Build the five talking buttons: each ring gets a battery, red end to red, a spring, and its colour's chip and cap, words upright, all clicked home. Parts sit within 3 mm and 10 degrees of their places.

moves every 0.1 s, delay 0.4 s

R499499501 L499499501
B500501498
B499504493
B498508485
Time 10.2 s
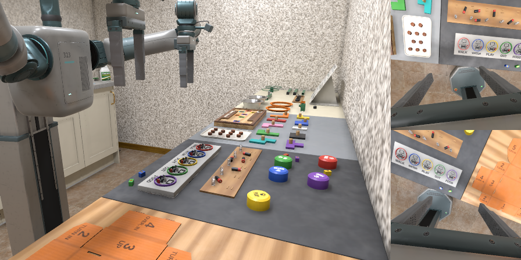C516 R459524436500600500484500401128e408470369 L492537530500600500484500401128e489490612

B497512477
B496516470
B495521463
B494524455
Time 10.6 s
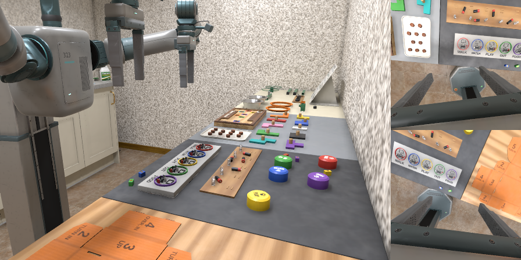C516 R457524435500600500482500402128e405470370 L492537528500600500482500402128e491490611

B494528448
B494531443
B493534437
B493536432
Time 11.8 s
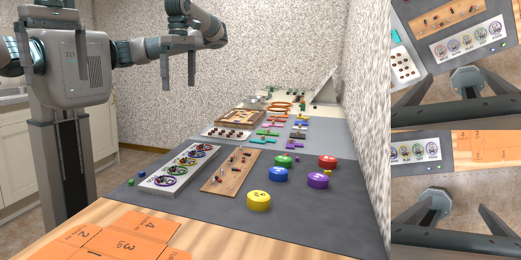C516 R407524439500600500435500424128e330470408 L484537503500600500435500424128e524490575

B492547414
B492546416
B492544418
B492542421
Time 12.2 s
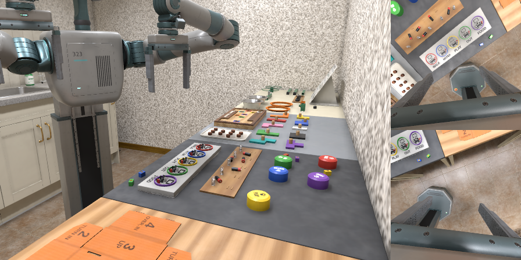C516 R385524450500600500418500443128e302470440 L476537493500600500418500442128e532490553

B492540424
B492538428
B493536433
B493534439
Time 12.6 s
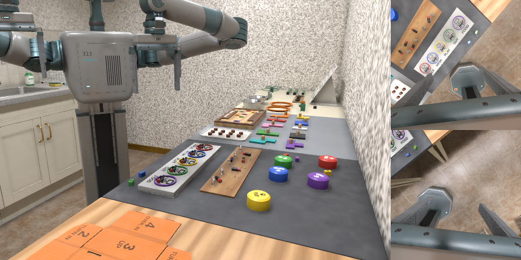C516 R368524466500600500407500464128e285470475 L466537485500600500407500464128e535490530

B494530444
B494527450
B495523457
B495519464
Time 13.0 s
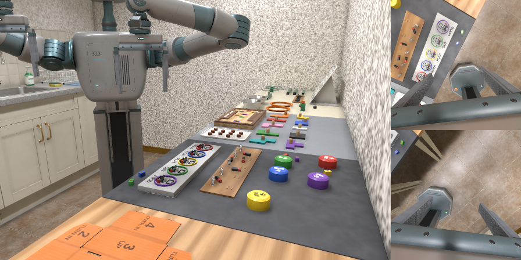C516 R357524481500600500401500483128e277470507 L456537481500600500401500483128e533490511

B497515471
B497511479
B498507486
B499503494
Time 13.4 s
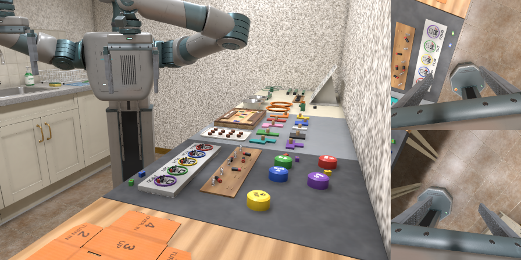C516 R351524493500600500400500496128e275470529 L450537479500600500400500496128e530490499

hold
hold
hold
hold
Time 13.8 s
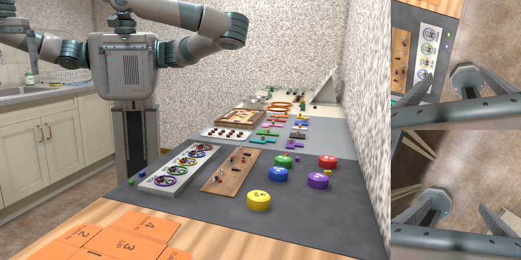C516 R349524497500600500400500501128e275470536 L447537479500600500400500500128e528490495

hold
L511501504500498500460e511495507
L523503506500495500460e523490515
L539507509500491500460e538496523
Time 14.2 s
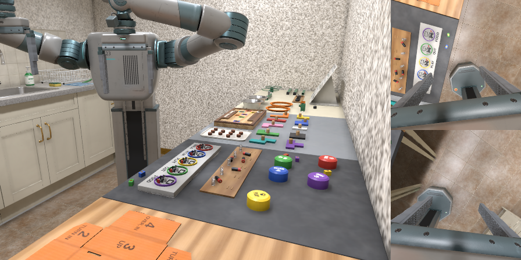C516 R349524496500600500400500501128e275470536 L447537479500600500400500500128e528490495

L551510512500488500460e547504529
L562516514500486500460e554515535
L567519516500485500476e558518542
L570521517500484500500e558520548
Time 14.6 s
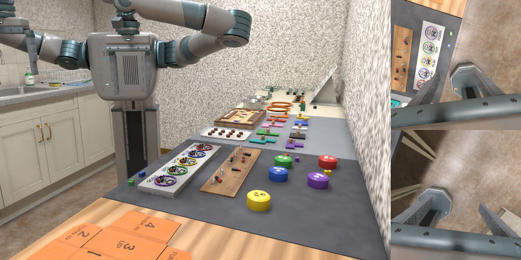C516 R349524496500600500400500501128e275470536 L454538480500600500400500495071e535487499

L570522517500483500500e556521553
L570523516500483500500e551521556
L569525516500483499500
L569526516500484499500
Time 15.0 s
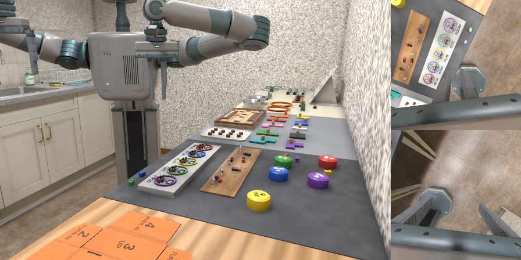C516 R350524496500600500400500501128e275470536 L476545485500600500402500478024e555493513

L568527516500484499500
L568529516500484499500
L567531516500483499500
L565533516500483500500
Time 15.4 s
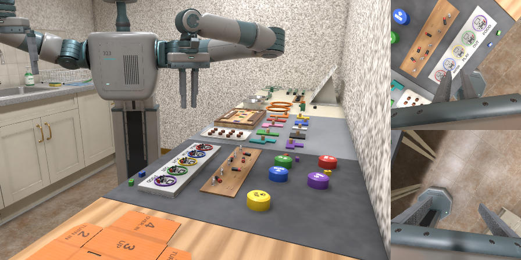C516 R350524497500600500400500501128e275470536 L500553490500600500409499458024e572500534

L563535515500484500500
L558537514500485499500
L552539512500486499500
L540538510500488499500
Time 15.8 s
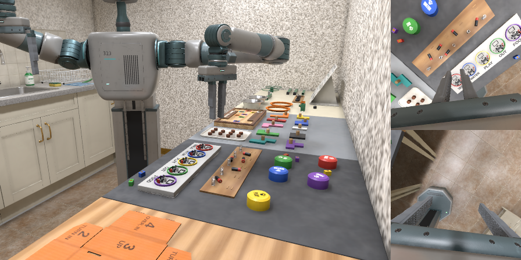C516 R350524496500600500400500501128e275470536 L524564496500600500419500441024e582507557

L529535508500491499500
L516527505
L508519503499497499500
L502511501
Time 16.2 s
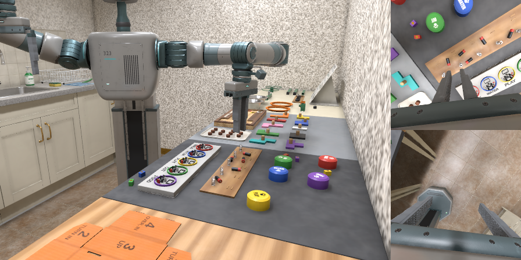C516 R350524497500600500400500501128e276470536 L543578500499600500431500428024e586510573

hold
L499500501
hold
hold
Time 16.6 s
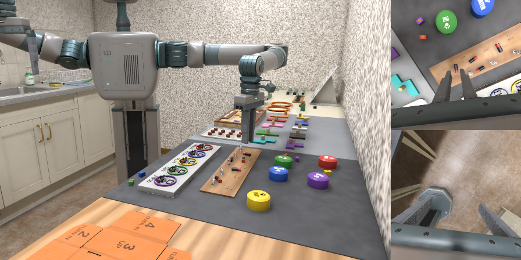C516 R350524496500600500400500501128e276470536 L547587501500600500434500424024e586511576

hold
hold
L499498501
hold
hold
L499498501
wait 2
L499499501
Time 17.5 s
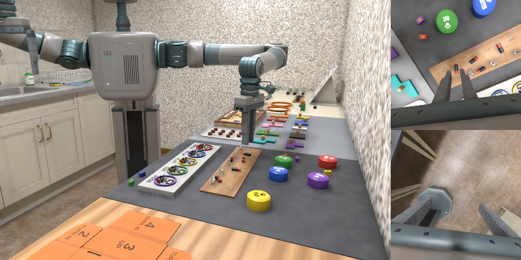C516 R350524496500600500400500501128e276470536 L547587501500600500435500424024e586511576

L499501501500501500500
L498504500500502500500
L498510500
L499515500
L500519500
L500519501
L499517501
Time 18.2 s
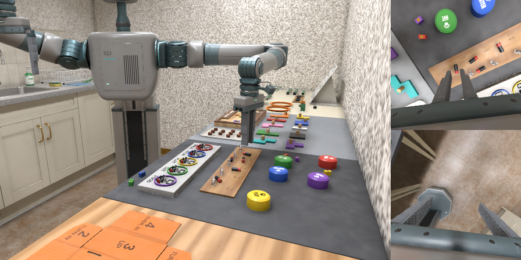C516 R350524496500600500400500501128e276470536 L547587501500600500433500425024e586511576

L499513501
L499509501
L499505501
hold
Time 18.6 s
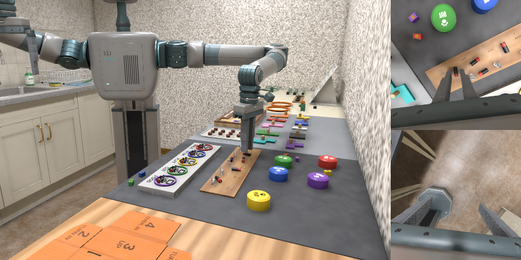C516 R350524496500600500400500501128e276470536 L547595501500600500433500426024e586512575

L500500501
hold
L500499501500500500476
hold
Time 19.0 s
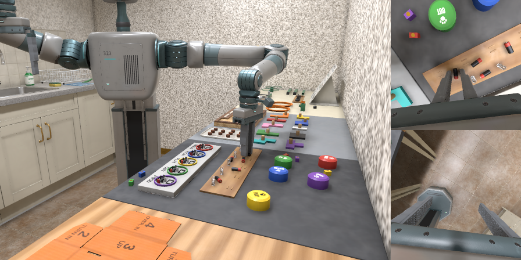C516 R350524496500600500400500501128e276470536 L546598501500600500433500426024e586513574

hold
hold
hold
hold
L499492501
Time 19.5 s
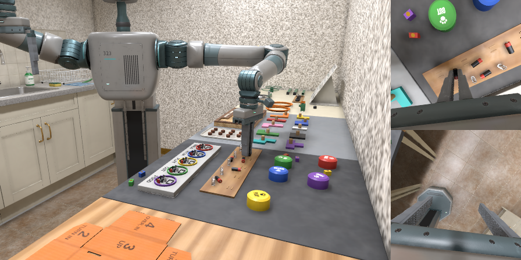C516 R350524496500600500400500501128e276470536 L547598501500600500433500426011e586513574

L498486501500499500500
L494480503500490500500
L488479505500479500500
L480481508500467500500
L473483509500461500500
L468486511500457501500
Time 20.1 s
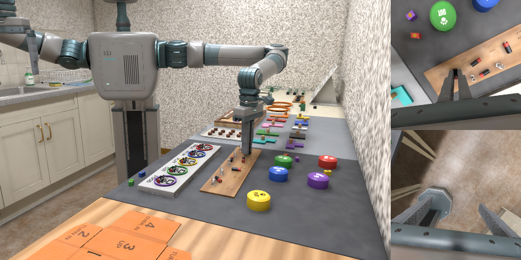C516 R350524496500600500400500501128e276470536 L546594501500600500435500424011e586512575

L466487512500456501500
L465489513500455501500
Re501500499 L465491513501455500500e497498483
L465493513501455500500
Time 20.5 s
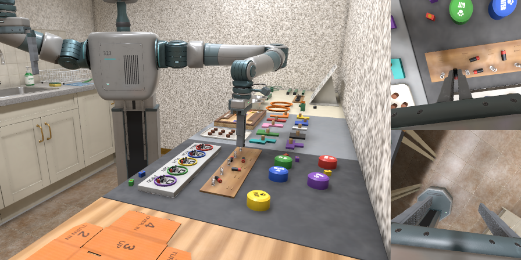C516 R350524496500600500400500501128e276470536 L538588503500600500473500404011e586512573

L465493512500455500500
L465495512500455500500
L465496510500456501500
L468499507500457501500
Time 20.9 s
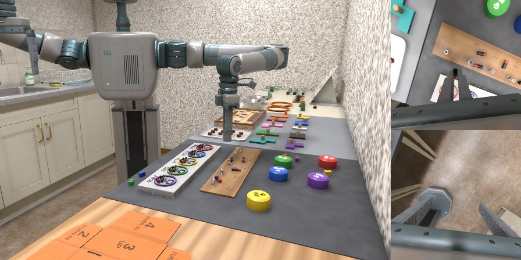C516 R350524497500600500400500501128e276470536 L527585507500600500520500402011e585512570

L471500504500460500500
L476503501500467500500
L481505500500474500500
L486507507500484501500
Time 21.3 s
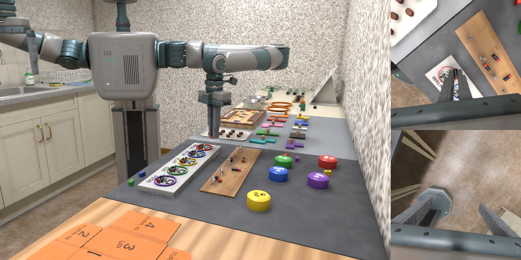C516 R350524496500600500400500501128e276470536 L514584511500600500572500431011e583512560

L489506515
L493504515
hold
hold
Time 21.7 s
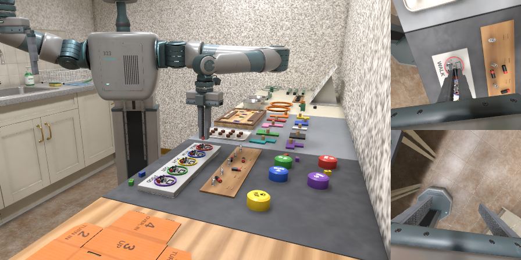C516 R350524496500600500400500501128e276470536 L507586511500600500591500459011e581514552

hold
hold
hold
L500503501
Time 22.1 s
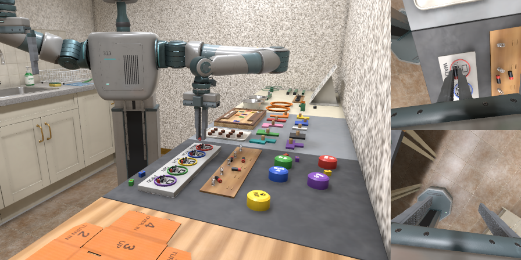C516 R350524497500600500400500501128e276470536 L505587515499600500592500461011e581515553

L500507501500499499500e499500496
L500511501
L500510500
L500508501
L500506501
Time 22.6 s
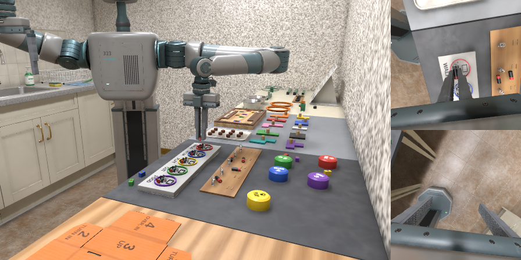C516 R350524496500600500400500501128e276470536 L505588515499600500592501461011e581515553

hold
L500501501499500500510
L500500501500500500506
L500499501
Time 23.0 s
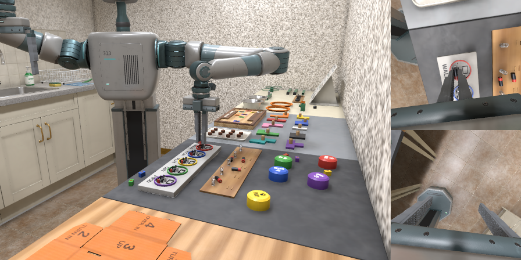C516 R350524496500600500400500501128e276470536 L505591514500600500592500461011e581516552

hold
hold
L499494501
L499490501
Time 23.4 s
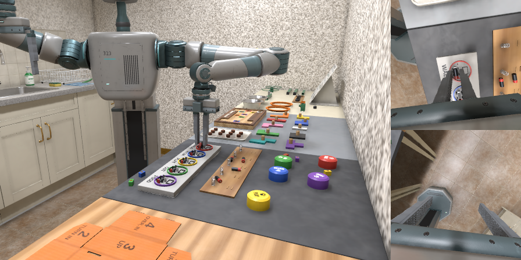C516 R350524496500600500400500501128e276470536 L505592515500600500592500461017e581516552

hold
L500495501
hold
hold
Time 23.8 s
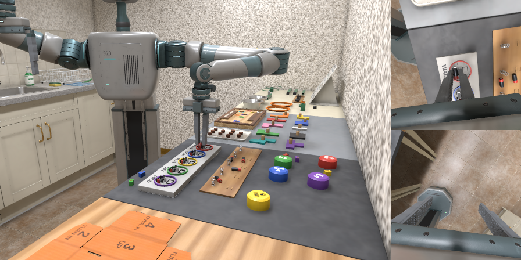C516 R350524496500600500400500501128e276470536 L505591514500600500592500461017e581516552

hold
hold
hold
L500499502
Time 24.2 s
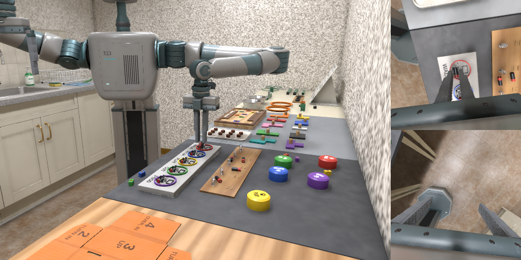C516 R350524496500600500400500501128e276470536 L505590514500600500592500461017e581515552

hold
hold
L500500501
hold
hold
L500499501499500500483
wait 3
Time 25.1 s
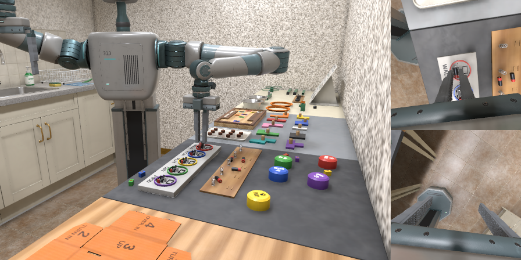C516 R350524496500600500400500501128e276470536 L505590515500600500592500461017e581515552

hold
L500501500
L500503500
L500507501
L500509501
L500511501
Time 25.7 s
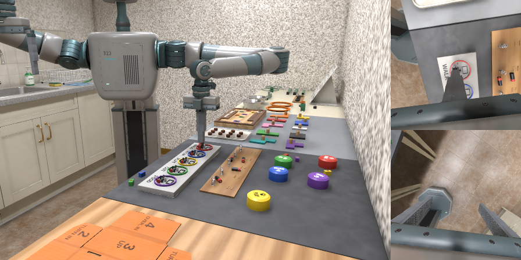C516 R350524496500600500400500501128e276470536 L505590515500600500592500461000e581515553

L500513501
hold
hold
L500511501501500501500
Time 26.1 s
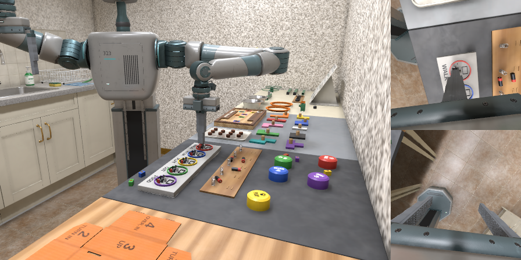C516 R349524497500600500400500501128e276470536 L505591515500600499592499461000e581516553

hold
hold
hold
L500503501
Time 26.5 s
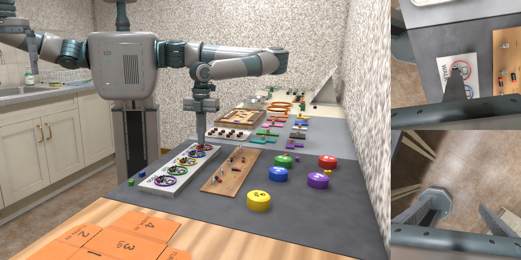C516 R349524497500600500400500501128e276470536 L505592515501600499592499461000e581516552

L501495500500500501524
L509486493499498501500
L519479485499497500500
L532478475499495500500
L542484468500494500500
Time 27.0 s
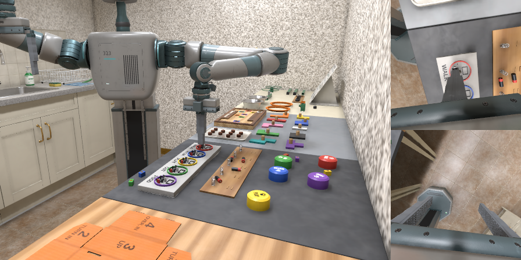C516 R349524497500600500400500501128e276470536 L505592515500600500592500461000e581516553

L549490462500492500500
L550495460500492500500
L548499461499493499500
L544503465499494499500
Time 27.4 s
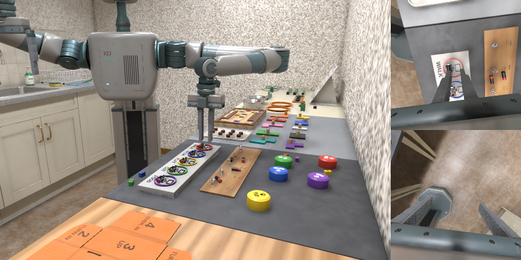C516 R350524497500600500400500501128e276470536 L513586508500600499594500465024e583513558

L538506471499495499500e500498497
L531509476499495499500
L521510484
L512510491
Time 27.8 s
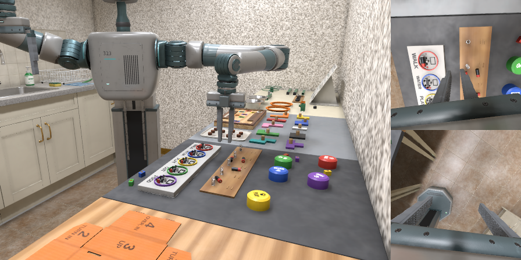C516 R350524496500600500400500501128e276470536 L530584495499600500596501474024e584513561

L504507497
L501503499
hold
hold
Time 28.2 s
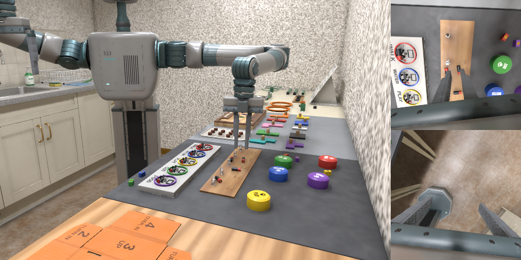C516 R350524496500600500400500501128e276470536 L540587487500600499598500479024e583513560

hold
L499506501500499500500
L499513501
L499519501
L499519501
